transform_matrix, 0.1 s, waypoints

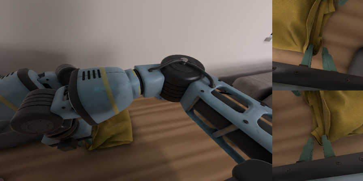R 433 119 809, 10 -4 -99, -6 -100 3, 24. L 548 111 807, -10 -5 -99, 4 100 -5, 24. Base. Head -16 38. Camera 243 -23 1166, 76 -21 -62, -27 -96 0
right matrix: 0.993 -0.056 0.105 0.433 -0.053 -0.998 -0.037 0.119 0.107 0.031 -0.994 0.809; gripper: 0.024
left matrix: -0.994 0.039 -0.098 0.548 0.043 0.998 -0.047 0.111 0.096 -0.051 -0.994 0.807; gripper: 0.024
base: 0.000 0.000 0.000
head: -0.275 0.668

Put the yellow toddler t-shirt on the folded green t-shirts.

right matrix: 0.993 -0.055 0.104 0.433 -0.049 -0.997 -0.066 0.119 0.108 0.060 -0.992 0.824; gripper: 0.027
left matrix: -0.994 0.039 -0.101 0.548 0.046 0.996 -0.072 0.111 0.097 -0.076 -0.992 0.822; gripper: 0.027
base: 0.000 0.001 0.000
